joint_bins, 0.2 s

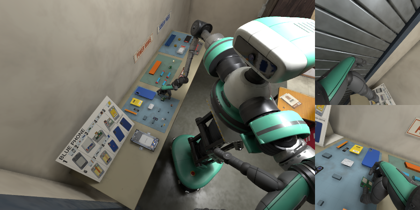R joints -30 89 -37 123 -30 -46 154, 283 -351 28, 27 28 -92, 81 -59 6, 24, tips 16 20 106, 16 74 107, 6 44 74, -10 40 66, -22 39 60. L joints 82 111 -23 132 96 -68 109, 333 321 686, 73 -55 -40, -61 -79 -3, 96, tips 15 12 123, 21 -106 124, 4 -106 125, -13 -107 122, -28 -104 102. Torso joints 428. Base. Camera 431 342 1000, -8 -55 -83, -98 17 -2

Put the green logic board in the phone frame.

128 129 127 125 124 132 136 65 128 128 128 128 128 128 128 128 128 128 128 128 128 128 128 128 128 128 128 128 128 128 255 128 128 128 128 128 128 128 128 128 128 128 128 128 128 128 128 128 128 128
